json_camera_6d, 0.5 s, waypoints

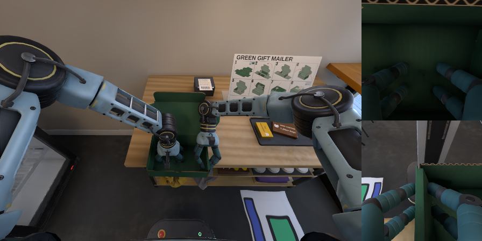R 101 176 550, -4 100 6, -100 -4 0, 9, tips 19 -13 127, 19 13 129, -19 20 129, -19 -12 128. L -46 162 599, 0 64 77, -100 -1 1, 35, tips 19 27 130, 19 -24 130, -19 -26 130, -19 25 130. Base. Head 0 50. Camera 1380, 0 -64 -77
{"right": {"position": [0.101, 0.176, 0.550], "rotation": [0.001, 0.055, -0.998, -0.999, -0.043, -0.003], "gripper": 0.009, "thumb": [0.019, -0.013, 0.127], "index": [0.019, 0.013, 0.129], "middle": [-0.019, 0.020, 0.129], "ring": [-0.019, -0.012, 0.128]}, "left": {"position": [-0.046, 0.162, 0.599], "rotation": [-0.016, 0.768, -0.641, -1.000, -0.014, 0.008], "gripper": 0.035, "thumb": [0.019, 0.027, 0.130], "index": [0.019, -0.024, 0.130], "middle": [-0.019, -0.026, 0.130], "ring": [-0.019, 0.025, 0.130]}, "base": [0.000, 0.000, 0.000], "head": [-0.001, 0.873]}

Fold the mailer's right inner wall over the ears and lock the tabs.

{"right": {"position": [0.104, 0.176, 0.551], "rotation": [0.097, 0.065, -0.993, -0.987, -0.124, -0.105], "gripper": 0.000, "thumb": [0.019, -0.005, 0.124], "index": [0.019, -0.014, 0.114], "middle": [-0.019, 0.000, 0.121], "ring": [-0.019, 0.011, 0.115]}, "left": {"position": [-0.047, 0.168, 0.605], "rotation": [-0.015, 0.767, -0.642, -1.000, -0.012, 0.008], "gripper": 0.042, "thumb": [0.019, 0.029, 0.131], "index": [0.019, -0.028, 0.131], "middle": [-0.019, -0.029, 0.131], "ring": [-0.019, 0.030, 0.131]}, "base": [0.000, 0.000, 0.000], "head": [0.000, 0.871]}
